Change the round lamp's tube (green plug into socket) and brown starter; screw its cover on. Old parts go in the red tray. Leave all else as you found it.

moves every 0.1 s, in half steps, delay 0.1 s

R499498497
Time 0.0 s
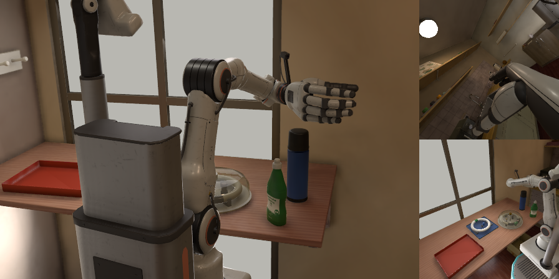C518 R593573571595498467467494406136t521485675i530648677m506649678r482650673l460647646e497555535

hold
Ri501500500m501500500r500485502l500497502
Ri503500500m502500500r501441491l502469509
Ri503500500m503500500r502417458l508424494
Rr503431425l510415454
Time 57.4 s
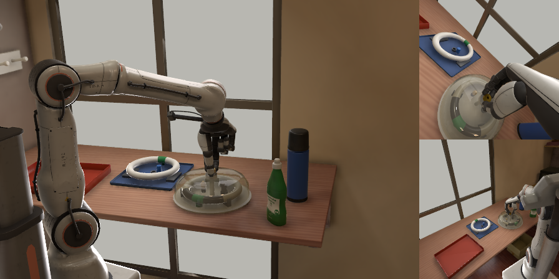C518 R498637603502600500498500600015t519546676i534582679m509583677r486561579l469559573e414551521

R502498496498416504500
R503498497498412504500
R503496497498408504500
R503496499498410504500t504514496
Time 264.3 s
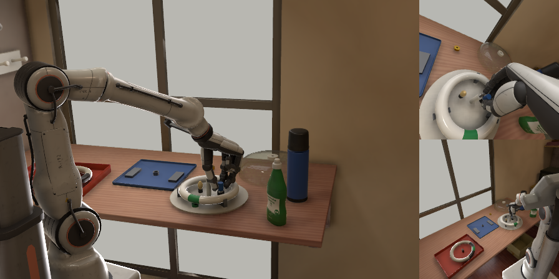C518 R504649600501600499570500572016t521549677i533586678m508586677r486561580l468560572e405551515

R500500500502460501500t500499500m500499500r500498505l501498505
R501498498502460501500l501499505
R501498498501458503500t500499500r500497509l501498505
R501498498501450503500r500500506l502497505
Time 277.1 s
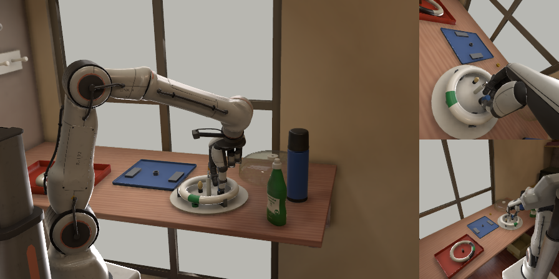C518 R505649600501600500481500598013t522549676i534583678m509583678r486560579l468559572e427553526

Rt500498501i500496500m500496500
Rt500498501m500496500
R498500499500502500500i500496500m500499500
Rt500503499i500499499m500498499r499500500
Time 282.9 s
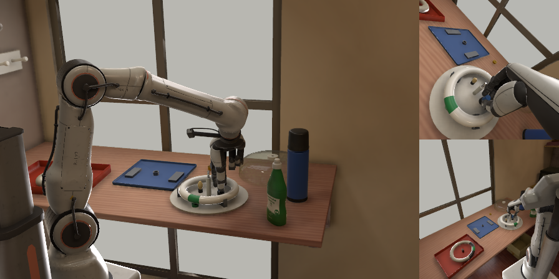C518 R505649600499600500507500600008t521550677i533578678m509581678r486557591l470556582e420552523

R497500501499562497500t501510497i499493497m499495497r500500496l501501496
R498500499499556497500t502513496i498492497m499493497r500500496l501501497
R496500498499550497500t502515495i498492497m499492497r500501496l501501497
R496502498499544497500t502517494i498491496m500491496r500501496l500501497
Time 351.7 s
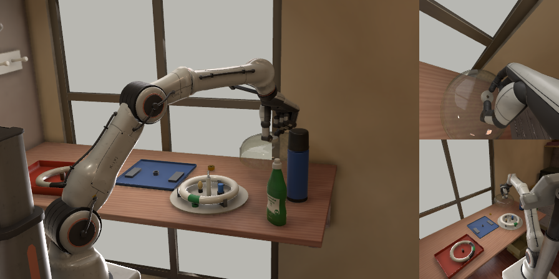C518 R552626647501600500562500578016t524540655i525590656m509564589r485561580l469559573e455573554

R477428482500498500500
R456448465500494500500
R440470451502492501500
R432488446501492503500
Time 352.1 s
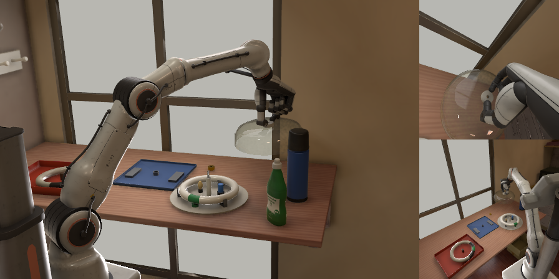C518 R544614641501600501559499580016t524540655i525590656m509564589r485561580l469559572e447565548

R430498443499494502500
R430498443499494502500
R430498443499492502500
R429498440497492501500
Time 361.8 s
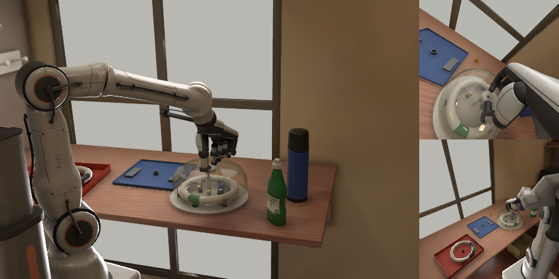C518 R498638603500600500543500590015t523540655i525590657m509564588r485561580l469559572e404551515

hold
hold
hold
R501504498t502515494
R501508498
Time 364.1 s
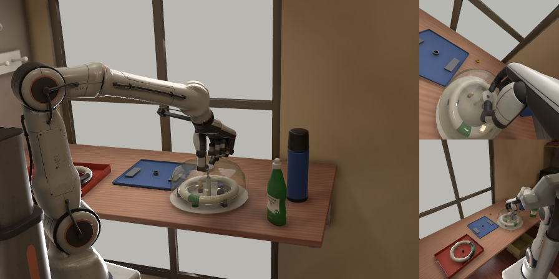C518 R496638602500600500543500590015t523540655i524590657m509564588r485561580l469559572e403552514

R498510499
R501508498
R500496500
hold
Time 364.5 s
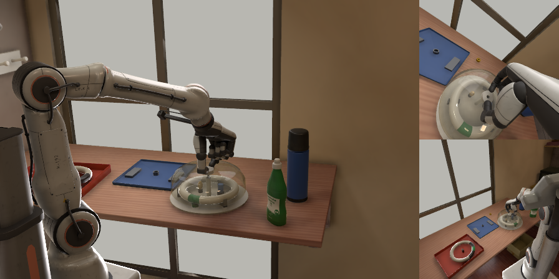C518 R496639602500600500543500590015t523540655i524590657m509564588r485561580l469559572e403552514

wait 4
R500498500
hold
hold
R497500501
hold
R496500498
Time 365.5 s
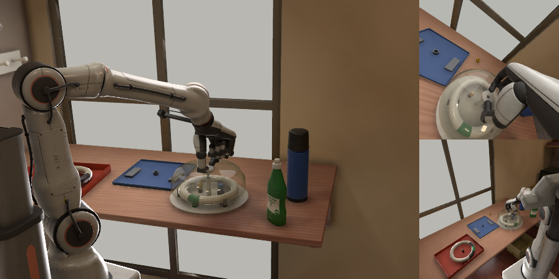C518 R496639602500600500543500590015t523540655i525590657m509564588r485561580l469559572e403551514

hold
R499500497
hold
R502498496
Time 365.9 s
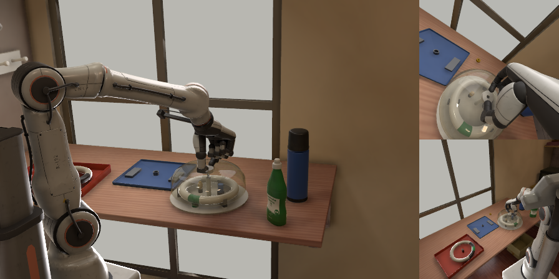C518 R496639602500600500543500590015t523540655i524590657m509564588r485561580l469559572e403552514

R503498499
hold
R502498501
hold
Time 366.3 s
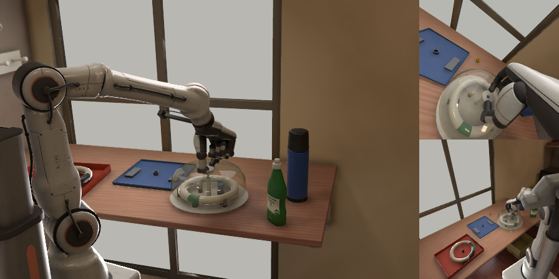C518 R497639602500600500543500590015t523540655i524590657m509564588r485561580l469559572e403551514

R499498502
hold
R499496502
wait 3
R500500500
R500506500
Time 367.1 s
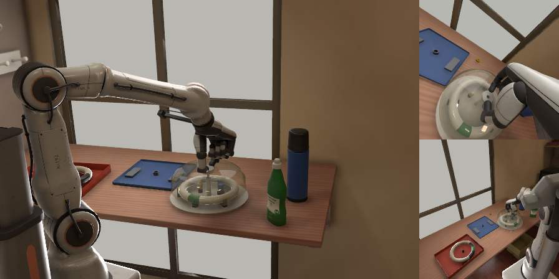C518 R496639602500600500543500590015t523540655i525590657m509564588r485561580l469559572e403551514

R500508500
R500510500
R498510499
R498510499
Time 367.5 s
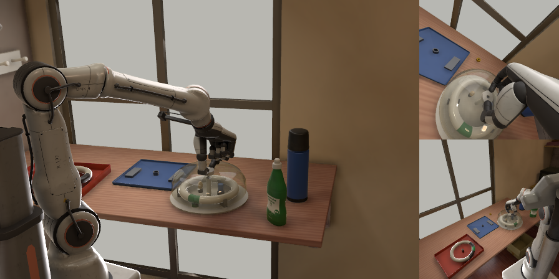C518 R497641603500600500543500590015t523540655i525590657m509564588r485561580l469559572e404551515

R500510500
R500510500
R498510499
R498510499
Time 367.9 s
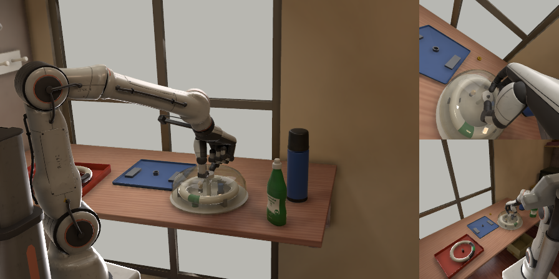C518 R496644603500600500543500590015t523540655i524590657m509564588r485561580l469559572e404551515

R500508500
R500498500
hold
hold
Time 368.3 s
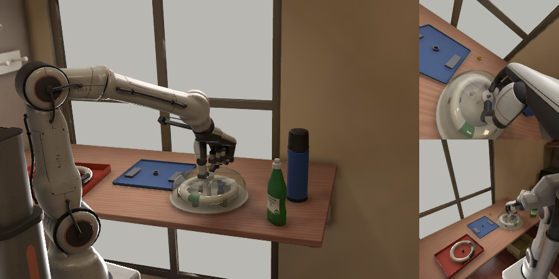C518 R496644603500600500543500590015t523540655i524590657m509564588r485561580l469559572e404551515

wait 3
Rt501508497i501492497
Rt500501500i500499500
Rt500499500i500501500
Rt500498500i500502500
Rt500497500i500502500
Rt500497500i500503500
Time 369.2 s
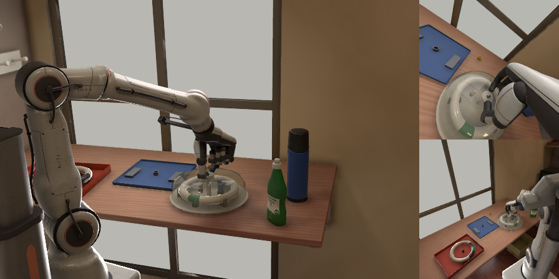C518 R496644603500600500543500590018t523538655i524592658m509564588r485561580l469559572e404551515

Rt500493500i499508499m500499506r500497504l501498503
Ri499508499m500497510r501496505l500498504
Rt500496500m500498512r500498509l501497508
Rt501499500m500500509r500499506l500499505
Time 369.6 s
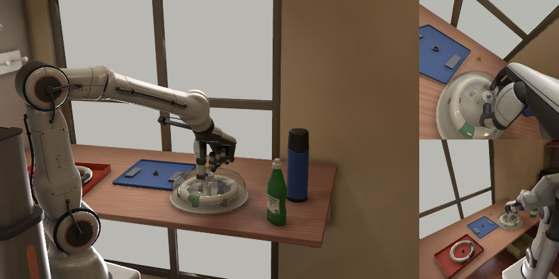C518 R496644603500600500543500590027t522532655i523600657m509561598r486557586l469557577e404551515

Rm500501506l501500503
Rm500500504r500500503l501500502
Rm500500502r500500503l501500502
Rr500500503l500500502
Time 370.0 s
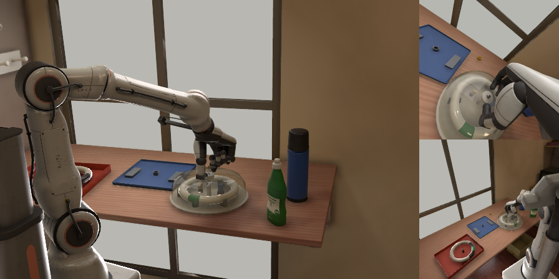C518 R496644603500600500543500590028t523532655i523601657m509562605r486557591l470556582e404551515

Rr500500503l500500502
hold
hold
R501456503500496500500t500506500i500496500l501499501
R501416507499494497500
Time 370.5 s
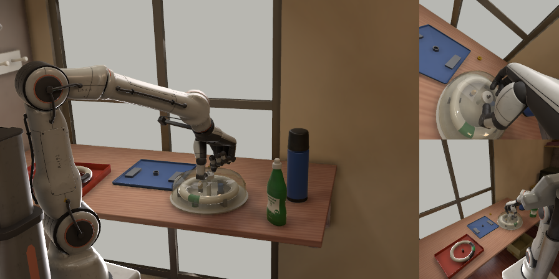C518 R496641603500600500542500591027t524533655i523600657m509562605r486557594l469556584e404551515

R498424521499494487500i501495500
R494464536498496473500t501503499i501497499r500500499
R493490549497496466500t501500500i500499500r500499500
R494498556498496462500t500502499i500496499m500500499r500500499l500500499
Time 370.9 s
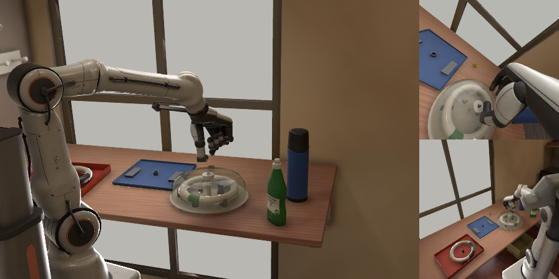C518 R497630610516599499539495592019t524538654i524595656m509562605r486557594l470555584e401552511

R495502565498494462500t500506498i501492497m500500496r500500496l500501497
R495502574497494464500t500499500i500501500m500500501r500501500l500500501
R496500589498494473500r500500502
R498498603500492485500
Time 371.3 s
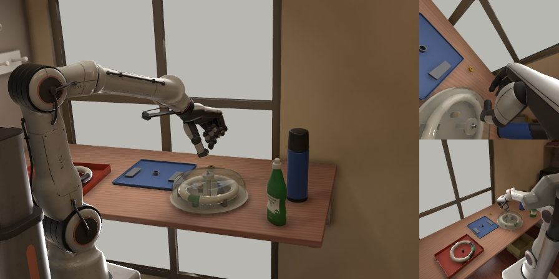C518 R497630626539592497534489593018t524539654i524594656m509562605r486557593l470555584e406551513

R504500606498492504500
R509500599500494522500
R511498584502494531500
R510496571504494536500
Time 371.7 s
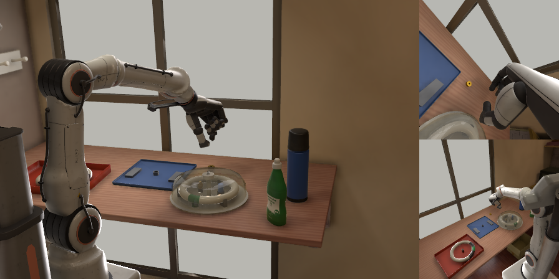C518 R498630647528596497530494595020t524537654i524596656m509562606r486557594l470555585e418553531

R510498560506496537500
R509504551506496537500
R508530538505498530500
R505560526503498519500
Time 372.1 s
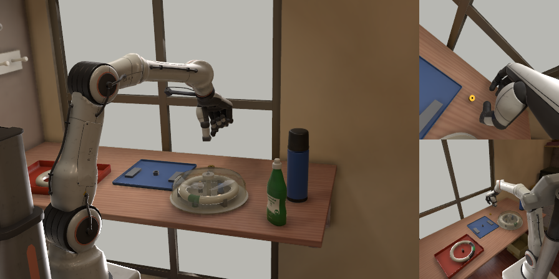C518 R499633658504600499529500596020t524537654i524596656m509562606r486557594l470555585e429557544

R501588513
R499598502
R500570496
R500526496
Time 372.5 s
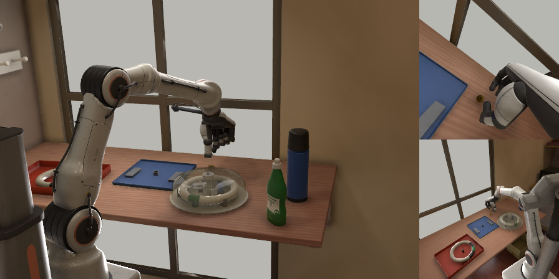C518 R498651660500600499528501596020t524537654i524596656m509562606r486557594l470555585e433560549

hold
hold
R498522506502502501500
R496542514
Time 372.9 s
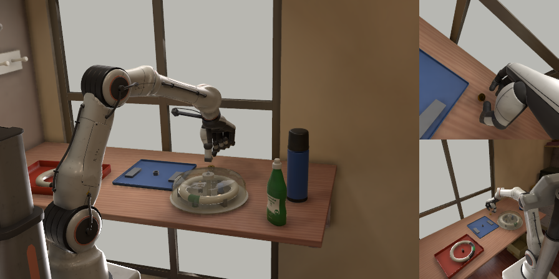C518 R499653661500600500528500596020t524537654i524596656m509562606r486557594l470555585e433560549

R497546512
R498530506
R498520499
R498516499
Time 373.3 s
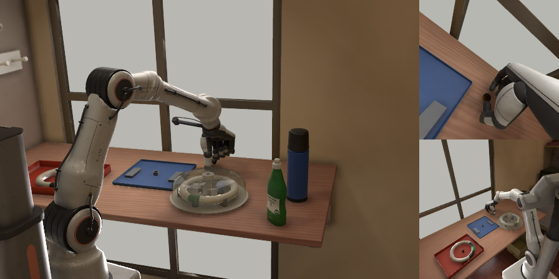C518 R498661663500600500529500596020t524537654i524596656m509562606r486557594l470555585e435562552

hold
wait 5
R499498497
hold
hold
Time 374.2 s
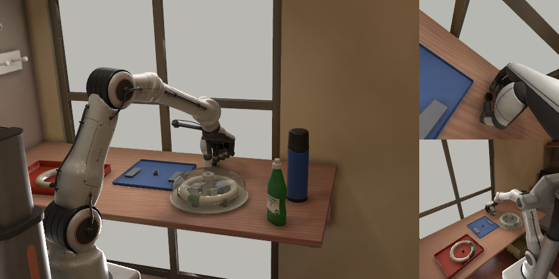C518 R498662663500600500529500596020t524537654i524596656m509562606r486557594l470555585e435562552

hold
R501500498
R499504497
R499508497
R498510499
R499498497
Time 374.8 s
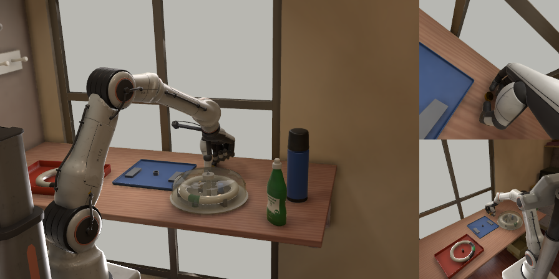C518 R498663663500600501529499596020t524537654i524595656m509562606r486557594l470555585e435562552

R499496497
hold
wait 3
Rt500505500i500497500
Rt500507500i500495500
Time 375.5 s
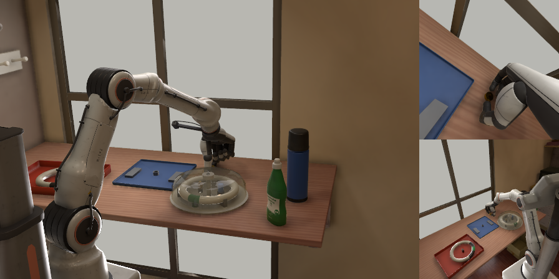C518 R498663662500600500529500596020t524537654i524596656m509562606r486557594l470555585e435562552

hold
Rt500502500i500495500
Ri500495500
Rt500501500i501495500
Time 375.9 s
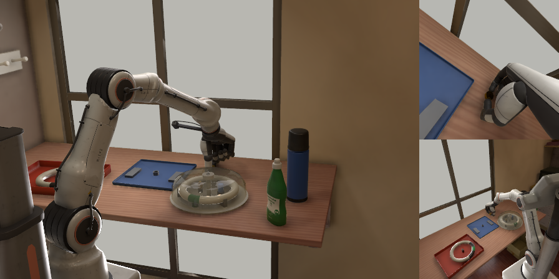C518 R498663662500600500529500596011t524544655i525590656m509562606r486557594l470555585e435562552

Rt500502500i500495500
Rt500504500i500501500
Rt500501499i500499499m500500499r500500499l501500499
Rt501503498i501496498m500500496r500501496l501501497
Rt501503497i501493497m500499495r500500496l501501496
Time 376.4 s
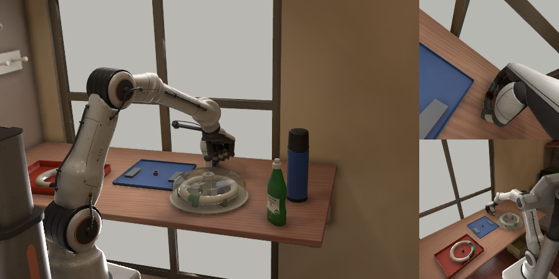C518 R498663662500600500529500596009t524545655i525588657m509562605r486557594l470555585e435562552

Rt501504498m500500495r500500496l501501496
Rt500505498i501494498m500500495r500500496l501501496
Rm500500495r500500496
Rm500500496r500501496l500501497
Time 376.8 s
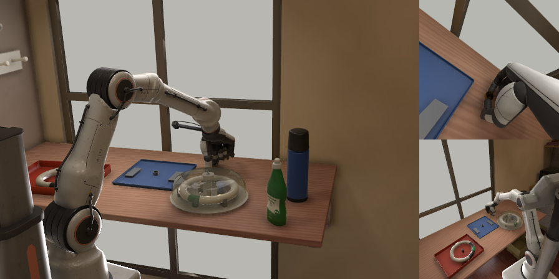C518 R498663662500600500529500596008t524545654i525586656m509562598r486557588l470557579e435562552

Rm500500496r500501496l500500497
R500490500m500500496r500501496l500501497
R500482500m500500496r500501496l500501497
R499474497
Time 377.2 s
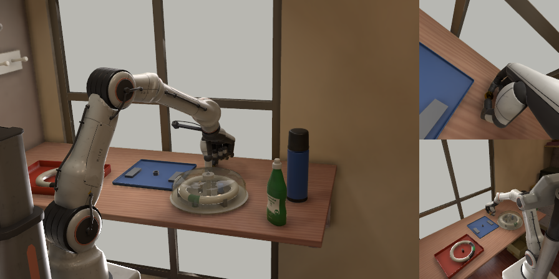C518 R498662663500600500529500596008t524545654i525586656m509562593r486558583l470558575e435562552

R499468497t501505499m500502498r499501497l500501497
R501454498
R500442500m500502498r499502498
R500426500
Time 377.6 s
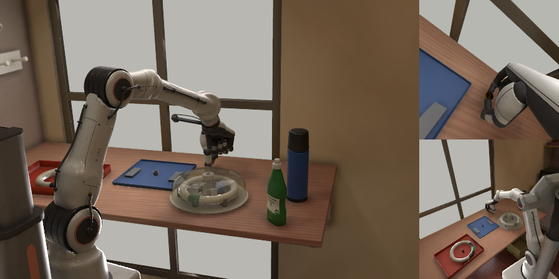C518 R498654662500600501529499596009t524545654i525586656m509563590r486559580l469559572e433560550

R501414498
R500408496
R499414487
R500438459
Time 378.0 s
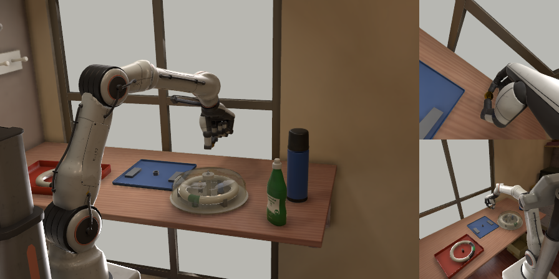C518 R498636662500600501529499596009t525545654i525586656m509564589r486560579l469559572e431558546

R499466428
R498488410499498502500
R496496405
R496500405
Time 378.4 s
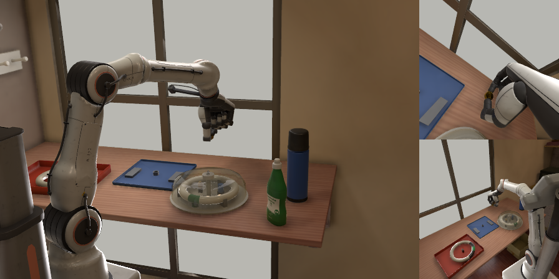C518 R498630647500600501528499596009t525545654i525586656m509564589r486560579l469559572e424554534

R496500405
R498500406
R498500406497498501500
R498500406
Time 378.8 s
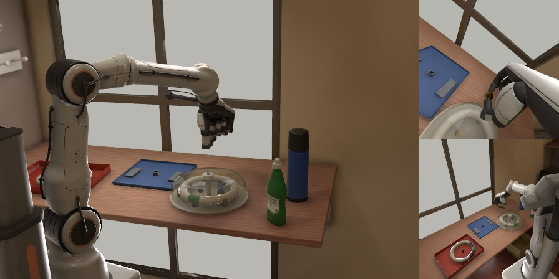C518 R497630627500600501528499596009t525545654i525586656m509564589r486560579l469559572e415552523

R497500408
R496502416
R496504431
R498512452
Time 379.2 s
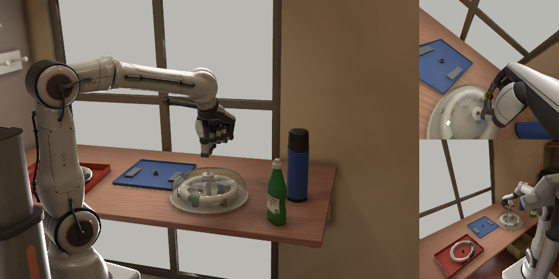C518 R496630608500600501527499596009t525545654i525586656m509564589r486560579l469559572e407551517

R501518472
R500514489
hold
hold
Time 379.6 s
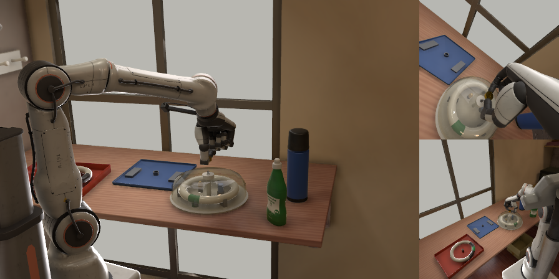C518 R496633603500600500527500596009t525545654i525586656m509564589r486560579l469559572e406551516

R499516497
R500530496
R499530497
R501520498
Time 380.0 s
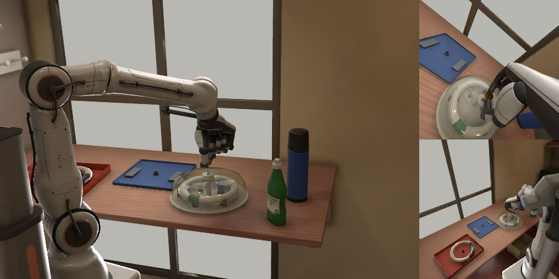C518 R496637603500600500527500596009t525545654i525586656m509564589r486560579l469559572e406551517

hold
hold
R498498499
hold
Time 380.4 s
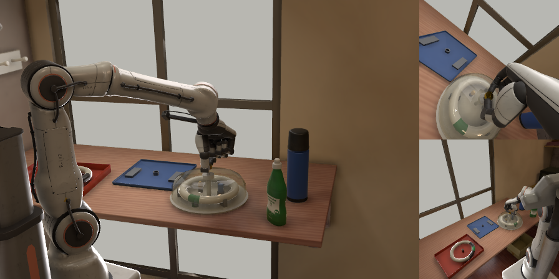C518 R496639603500600500527500596009t525545654i525586656m509564589r486560579l469559572e407551517

hold
hold
R500502500
R500506500
R498510499
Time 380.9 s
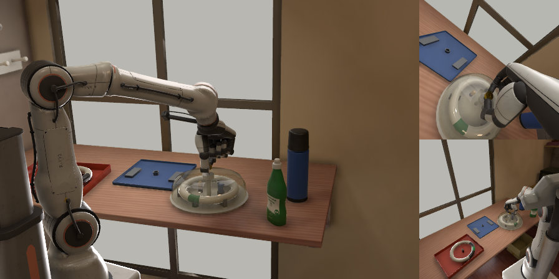C518 R496639603500600500527500596009t525545654i525586656m509564589r486560579l469559572e407551517

R499510497
R500498500
R500496500
hold
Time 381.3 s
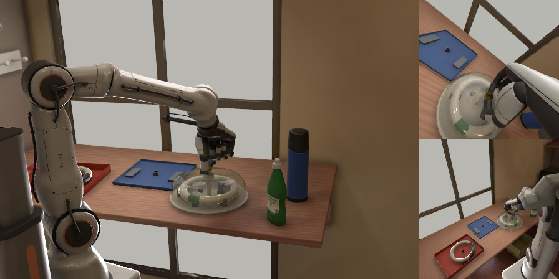C518 R496640603500600500527500596009t525545654i525586656m509564589r486560579l469559572e407551517

hold
hold
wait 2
R500500500
R502500501
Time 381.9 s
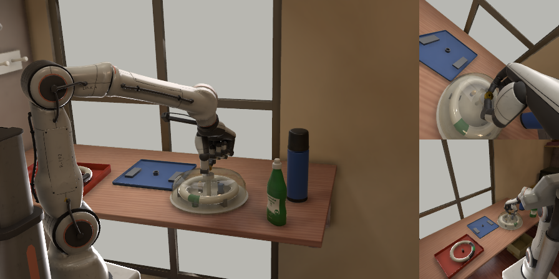C518 R496640603500600500527500596009t525545654i525586656m509564589r486560579l469559572e407551517

R500500500
R498500499
R496500498
hold
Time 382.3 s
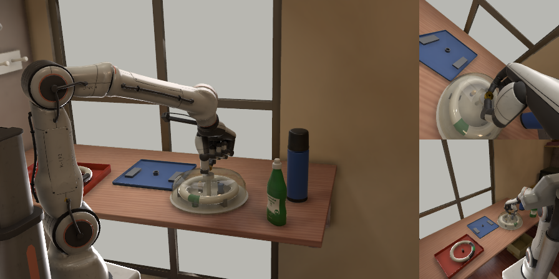C518 R496640603500600500527500596009t525545654i525586656m509564589r486560579l469559572e407551517

R499500497
R502500496
hold
R503498499
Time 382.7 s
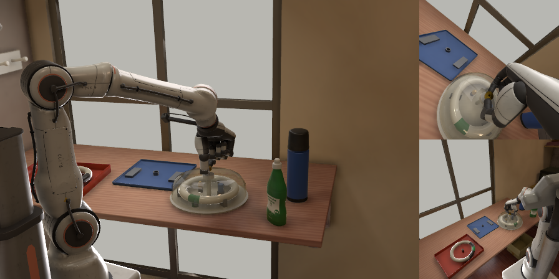C518 R496640602500600500527500596009t525545654i525586656m509564589r486560579l469559572e407551517

R502498501
R501498503
hold
R499498502
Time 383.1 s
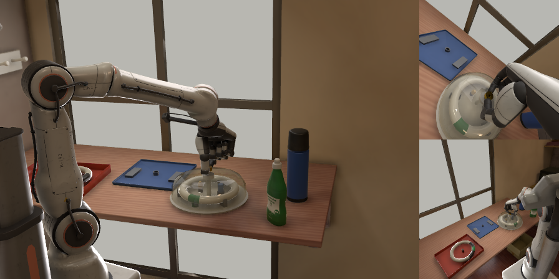C518 R497640603500600500527500596009t525545654i525585656m509564589r486560579l469559572e407551517

hold
hold
hold
R500502500
R500506500
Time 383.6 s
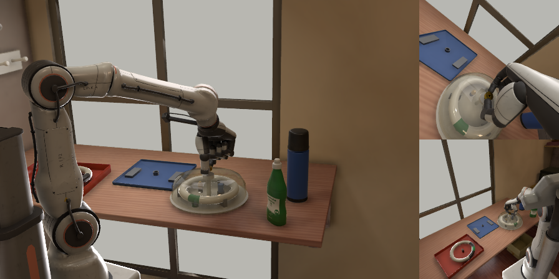C518 R496640603500600500527500596009t525544654i525585656m509564589r486560579l469559572e407551517

R500510500
R500510500
R499508502
R500498500
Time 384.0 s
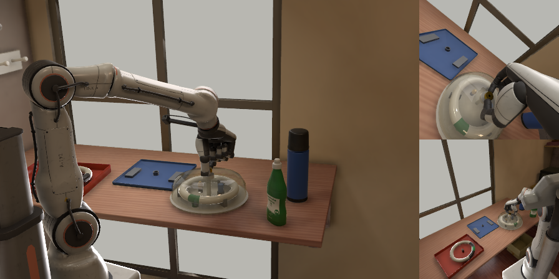C518 R497642603500600500527500596009t524544654i526585656m509564589r486560579l469559572e408551517

hold
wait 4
R499500502t500504498i500498499
Rt500501500i500499500
Rt500499500i500501500
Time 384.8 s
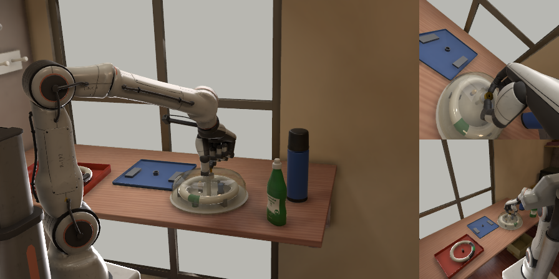C518 R496642603500600500527500596011t524542655i525585656m509564589r486560579l469559572e408551517

Rt500499500i500502500
Rt500498500i500503500
Rt500498500
Rt500495500i499507500m500499505r500499502l501498503
Rm500498510r500498505l500498505
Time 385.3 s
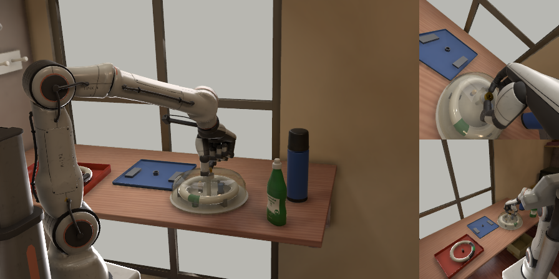C518 R496642603500600500527500596016t524539655i525589656m509564590r486560580l469559573e408551517

Rt500498500i499505500m500497511r500497510l501496506
Rt500501500m500499510l501498507
Rt500502500r500499506l501500505
Rm500501504r500501504l500501504
